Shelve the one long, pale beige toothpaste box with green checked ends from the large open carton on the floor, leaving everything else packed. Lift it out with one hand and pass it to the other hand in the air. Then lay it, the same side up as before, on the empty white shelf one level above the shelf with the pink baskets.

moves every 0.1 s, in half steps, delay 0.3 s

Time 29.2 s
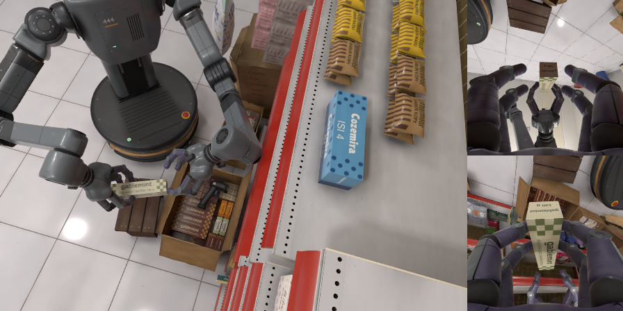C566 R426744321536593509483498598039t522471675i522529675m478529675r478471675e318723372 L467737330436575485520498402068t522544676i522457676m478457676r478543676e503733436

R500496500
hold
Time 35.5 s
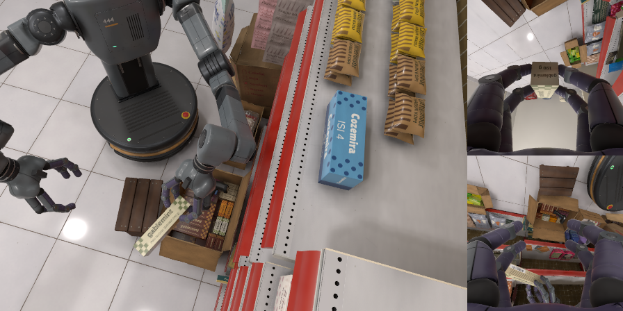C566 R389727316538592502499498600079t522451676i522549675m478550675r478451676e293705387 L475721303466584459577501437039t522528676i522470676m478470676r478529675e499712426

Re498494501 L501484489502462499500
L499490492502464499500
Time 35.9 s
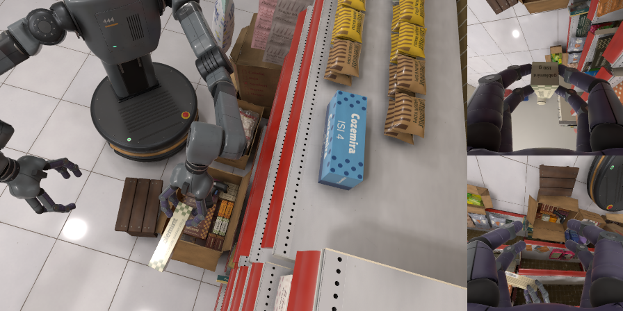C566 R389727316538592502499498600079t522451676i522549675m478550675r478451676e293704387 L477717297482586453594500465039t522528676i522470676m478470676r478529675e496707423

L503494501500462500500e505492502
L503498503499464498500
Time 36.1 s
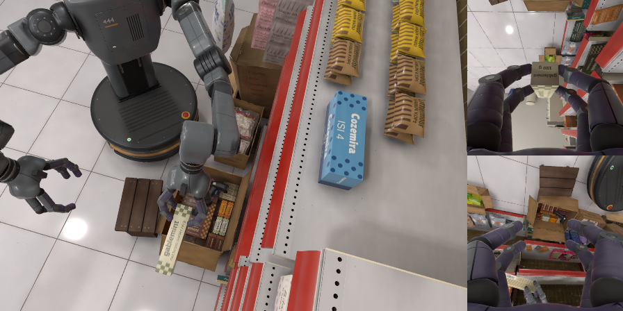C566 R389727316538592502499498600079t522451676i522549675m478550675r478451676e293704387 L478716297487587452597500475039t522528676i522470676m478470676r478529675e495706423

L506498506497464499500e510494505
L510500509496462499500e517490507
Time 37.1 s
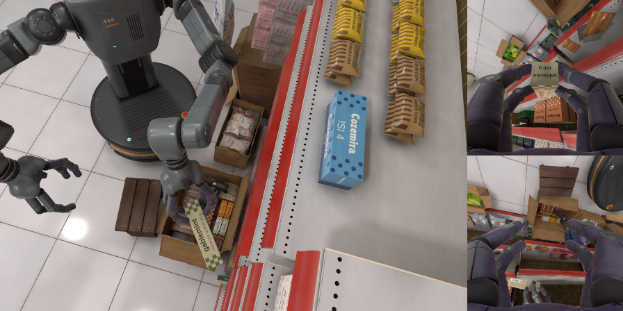C566 R389727316538592502499498600079t522451676i522549675m478550675r478451676e293704387 L486717301523585453589500545039t522528676i522470675m478470676r478529675e501701425

L566508526494464494500
L574510525493464492500
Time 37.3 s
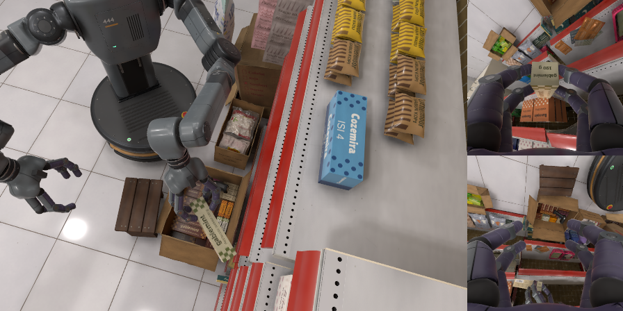C566 R389727316538592502499498600079t522451676i522549675m478550675r478451676e293704387 L492719303532584456580500560039t522528676i522470675m478470676r478529675e505699427

L582512523493464492500
L588514523495466491500e522484514
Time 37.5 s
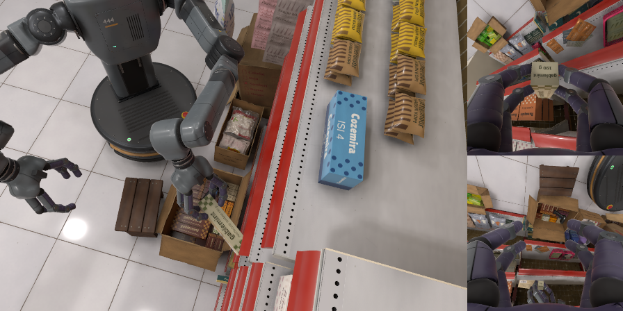C566 R389727316538592502499498600079t522451676i522549675m478550675r478451676e293704387 L499720306540582459571500570039t522528676i522470675m478470676r478529675e507698429

L593514517495472491500e520482514
Re500502500 L593514506496478493500
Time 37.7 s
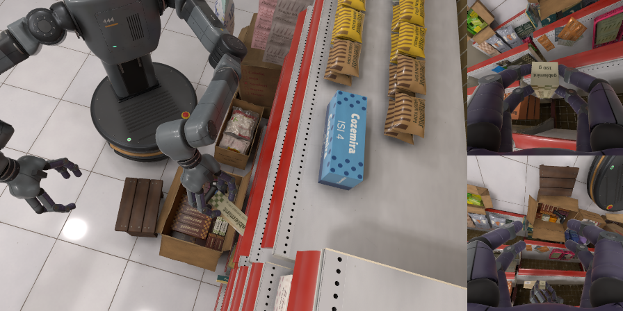C566 R389727316538592502499498600079t522451676i522549675m478550675r478451676e293704387 L508721309548580463561500579039t522528676i522470675m478470676r478529675e509698430

L585520496499486496500
L576520489
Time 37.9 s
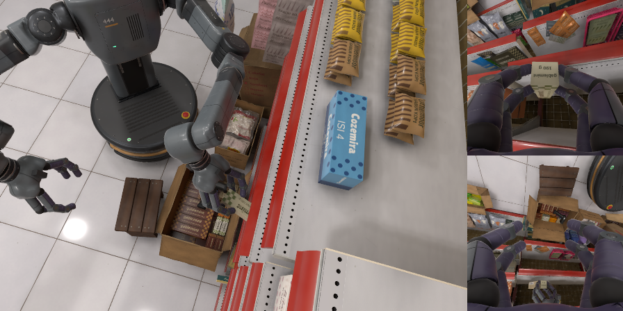C566 R389727316538592502499498600079t522451676i522549675m478550675r478451676e293705387 L518723311554578468551500586039t522528676i522470675m478470676r478529675e512696432

L566524488
L552518486
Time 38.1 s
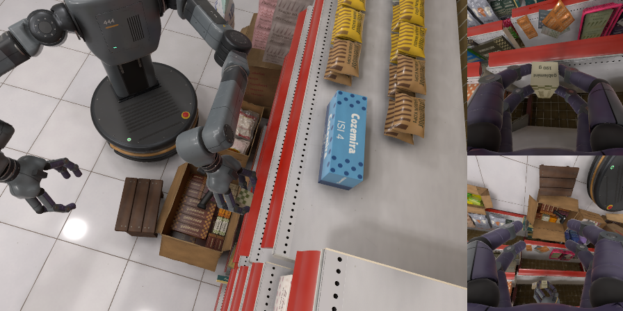C566 R389726316538592502499498600079t522451676i522549675m478550675r478451676e293704387 L528725311558576471544500590039t522528676i522470675m478470676r478529675e512695432

L533512491
L518504496
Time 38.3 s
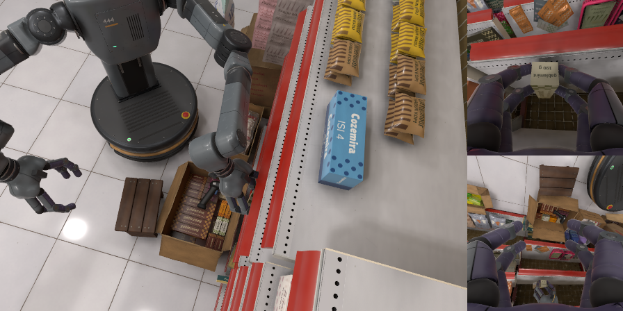C566 R389727316538592502499498600079t522451676i522549675m478550675r478451676e293704387 L537728310558576473543500590039t522528676i522470675m478470676r478529675e512695432

L508500497
L504500499497500499500
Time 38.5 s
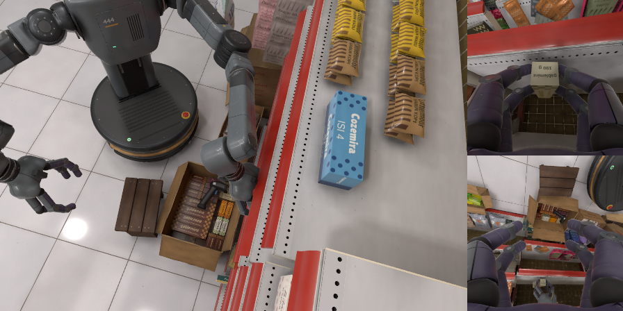C566 R389727316538593502499498600079t522451676i522549675m478550675r478451676e293704387 L542730308558576473543500590039t522528676i522470675m478470676r478529675e511695431

hold
L501498502500500500500
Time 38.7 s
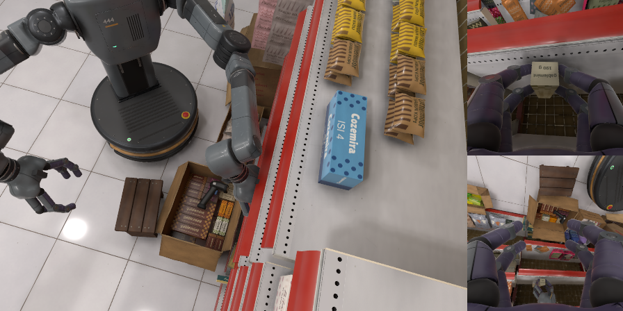C566 R389727316538592502499498600079t522451676i522549675m478550675r478451676e293704387 L543730308559576472543500590039t522528676i522470675m478470676r478529675e511696431

hold
L498498501
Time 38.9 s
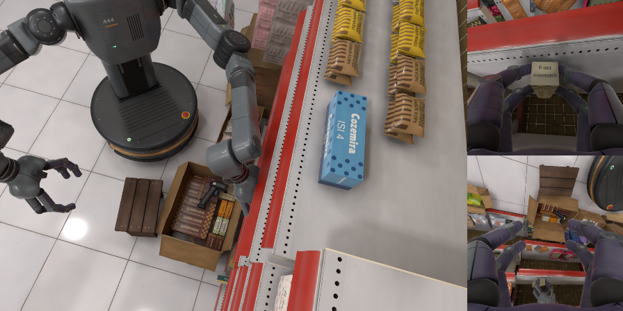C566 R389727316538592502499498600079t522451676i522549675m478550675r478451676e293704387 L543730307559576472543500590039t522528676i522470675m478470676r478529675e511696432

L496502499
L496506501
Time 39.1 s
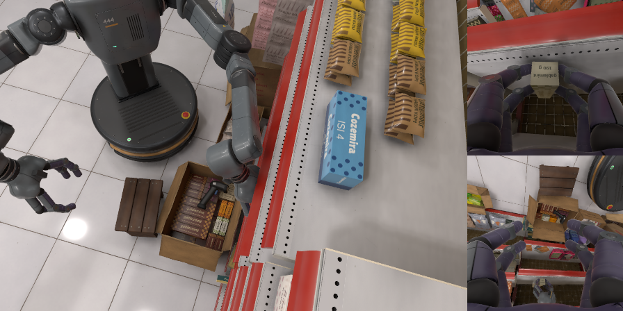C566 R389727316538592502499498600079t522451676i522549675m478550675r478451676e293704387 L544730308559576472543500590039t522528676i522470675m478470676r478529675e511696432

L498508501501500497500
L500508500
L498508501
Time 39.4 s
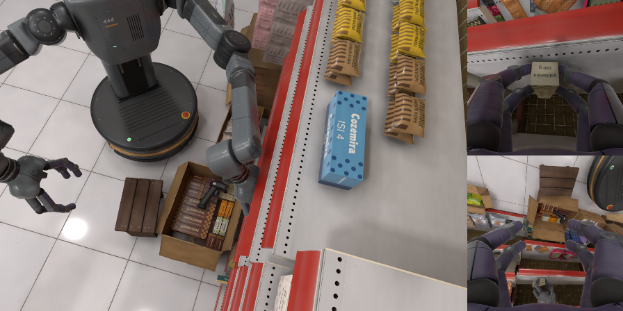C566 R389727316538592502499498600079t522451676i522549675m478550675r478451676e293704387 L543731308559576472543500590039t522528676i522470675m478470676r478529675e511696432

L500498500
L500498500
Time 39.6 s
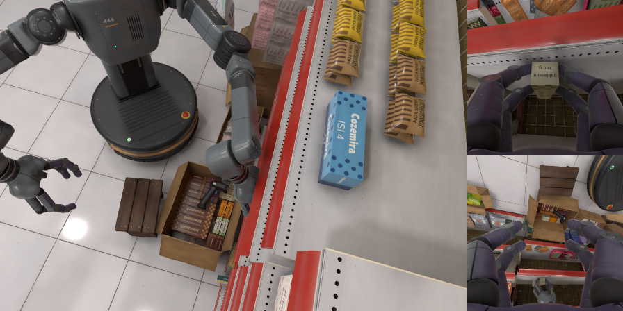C566 R389727316538592502499498600079t522451676i522549675m478550675r478451676e293704387 L543732308560575472543499590039t522528676i522470675m478470676r478529675e511696431

hold
hold
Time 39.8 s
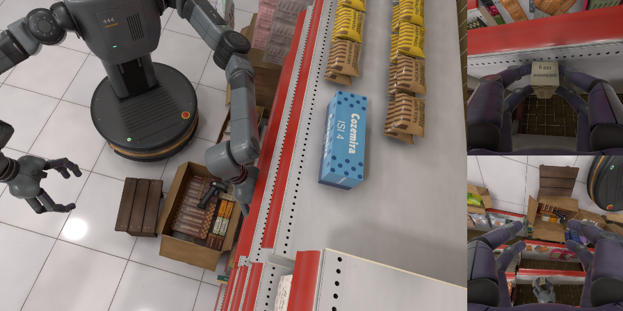C566 R389727316538592502499498600079t522451676i522549675m478550675r478451676e293704387 L543732308560575472543500590039t522528676i522470675m478470676r478529675e511696431

hold
hold
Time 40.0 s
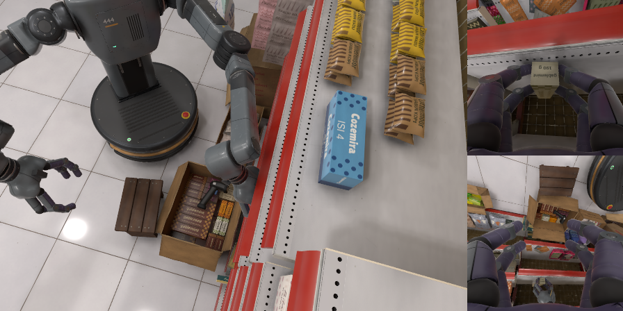C566 R389727316538592502499498600079t522451676i522549675m478550675r478451676e293704387 L543732308560575472543499590039t522528676i522470675m478470676r478529675e511696431

Lt500492498i500512497m500512497r500490498
Lt500498499i500503499m500503499r500498499
Lt500501500i500499500m500499500r500501500
Lt500502500i500498500m500498500r500502500
Lt500503500i500497500m500497500r500503500
Lt500505500i500495500m500495500r500505500
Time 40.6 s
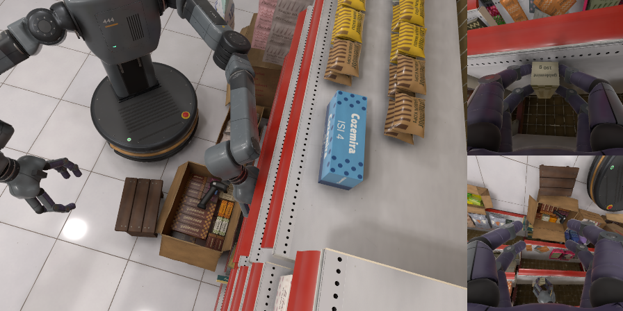C566 R389727316538592502499498600079t522451676i522549675m478550675r478451676e293704387 L543732308560575472543499590042t522530676i522469676m478469676r478530676e511696431

Lt500508500i500491500m500492500r500508500
Li500494500m500494500
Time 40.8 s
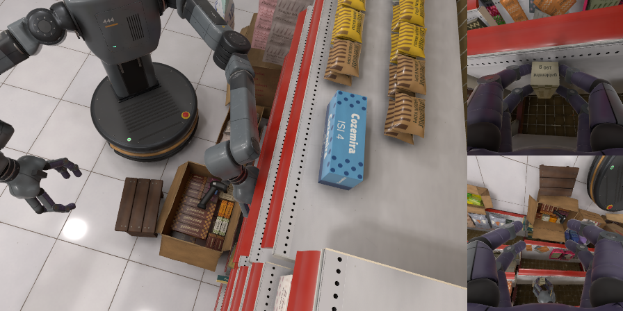C566 R389727316538592502499498600079t522451676i522549675m478550675r478451676e293704387 L543732308560575472543499590045t522532676i522468676m478468676r478532676e511696431

hold
hold
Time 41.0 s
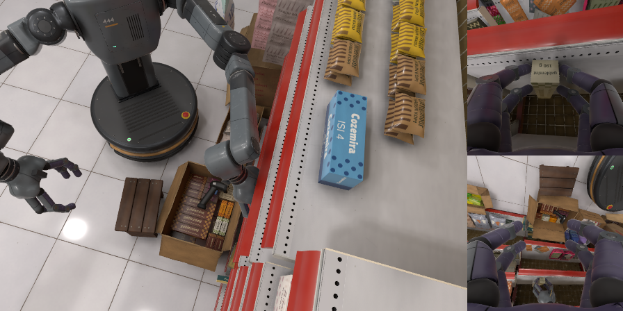C566 R389727316538592502499498600079t522451676i522549675m478550675r478451676e293704387 L543732308560575472543499590053t522536676i522464676m478464676r478536676e511696431

L499500503t500506500i500495500m500494500r500506500
L493494504t500506500i500494500m500494500r500506500
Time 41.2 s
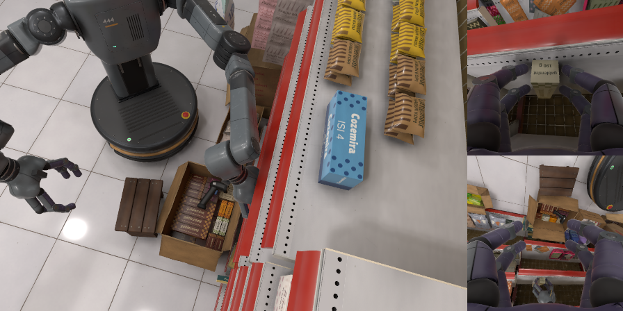C566 R389727316538592502499498600079t522451676i522549675m478550675r478451676e293704387 L543732308560575472543499590059t522539676i522461676m478461676r478539676e511696431

L486486507t500505500
L470474512
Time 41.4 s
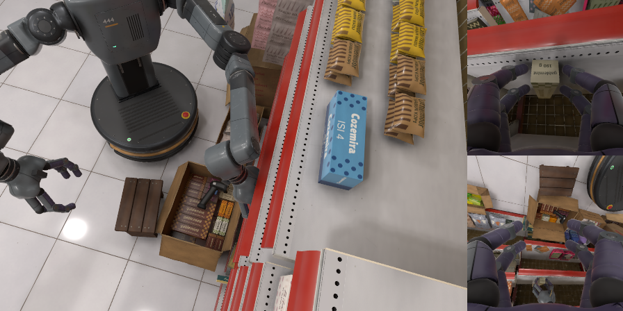C566 R389727316538592502499498600079t522451676i522549675m478550675r478451676e293704387 L543732308560575472543499590062t522541676i522460676m478460676r478540676e511696432

L456464519t500505500i500495500m500494500r500505500
L440458527t500507500i500493500m500493500r500507500
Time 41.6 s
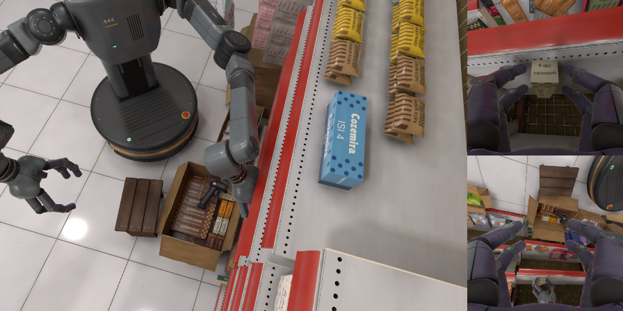C566 R389727316538592502499498600079t522451676i522549675m478550675r478451676e293704387 L542730308560575472543499590070t522545676i522456676m478456676r478544676e512696432

L425462534m500494500
L414468538r500504500
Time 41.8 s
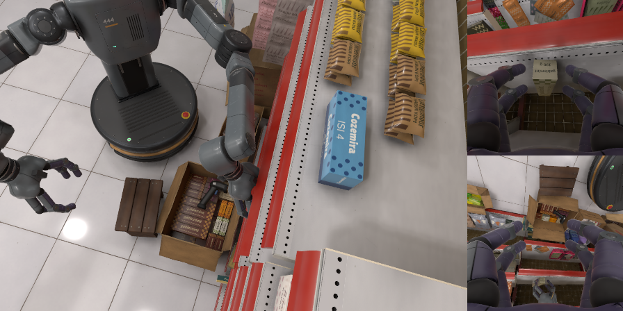C566 R389727316538592502499498600079t522451676i522549675m478550675r478451676e293704387 L537727310560575472543500590073t522546676i522454676m478454676r478546676e513695433

L414476540
L421482536
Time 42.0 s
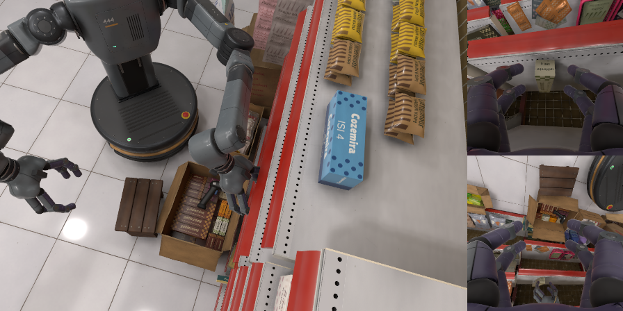C566 R389727316538592502499498600079t522451676i522549675m478550675r478451676e293704387 L529722314560575471543500590082t522551676i522450676m478450676r478550676e515695434

L436488528
L458492519
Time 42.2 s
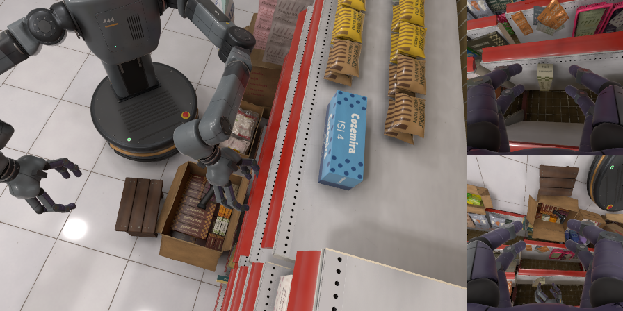C566 R389727316538592502499498600079t522451676i522549675m478550675r478451676e293704387 L522720317560575471543500590084t522552676i522449676m478449676r478551676e515695435

L476496510
hold
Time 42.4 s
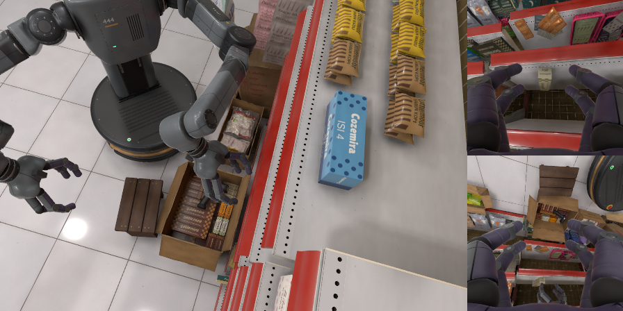C566 R389727316538592502499498600079t522451676i522549675m478550675r478451676e293704387 L512718322560575471543500590084t522552676i522449676m478449676r478552676e516694435

hold
L500500500
